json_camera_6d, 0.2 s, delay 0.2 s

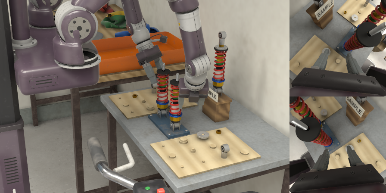R 159 27 1592, -2 56 83, 100 3 0, 57. L 56 -73 1800, 40 91 9, -60 33 -72, 57. Base. Camera 840, 1 -90 -43
{"right": {"position": [0.159, 0.027, 1.592], "rotation": [0.020, -0.826, 0.563, 1.000, 0.026, 0.004], "gripper": 0.057}, "left": {"position": [0.056, -0.073, 1.800], "rotation": [0.690, -0.235, -0.685, -0.604, 0.334, -0.723], "gripper": 0.057}, "base": [0.000, 0.000, 0.000]}

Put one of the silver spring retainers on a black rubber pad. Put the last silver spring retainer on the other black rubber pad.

{"right": {"position": [0.201, 0.088, 1.633], "rotation": [0.017, -0.826, 0.564, 1.000, 0.018, -0.003], "gripper": 0.057}, "left": {"position": [0.093, -0.018, 1.854], "rotation": [0.728, -0.255, -0.637, -0.537, 0.364, -0.760], "gripper": 0.057}, "base": [0.000, 0.000, 0.000]}
